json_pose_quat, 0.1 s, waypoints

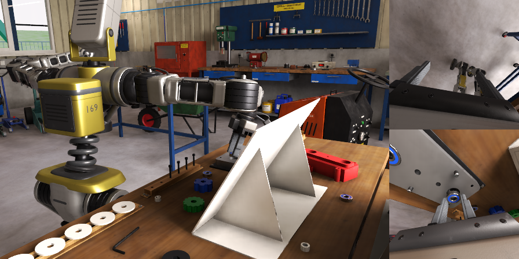R 259 -410 52, -26 24 -94, -68 -73 0, 31. L 330 329 186, 0 0 -100, 18 -98 0, 110. Base. Camera -753 -811 412, 85 47 -25, 48 -88 -2
{"right": {"position": [0.259, -0.410, 0.052], "rotation": [0.066, -0.915, 0.360, 0.167], "gripper": 0.031}, "left": {"position": [0.330, 0.329, 0.186], "rotation": [0.002, 0.996, 0.093, 0.001], "gripper": 0.110}, "base": [0.000, 0.000, 0.000]}

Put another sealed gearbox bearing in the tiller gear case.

{"right": {"position": [0.259, -0.409, 0.049], "rotation": [0.072, -0.912, 0.359, 0.186], "gripper": 0.021}, "left": {"rotation": [-0.001, 0.996, 0.091, 0.000]}, "base": [-0.001, 0.000, 0.000]}
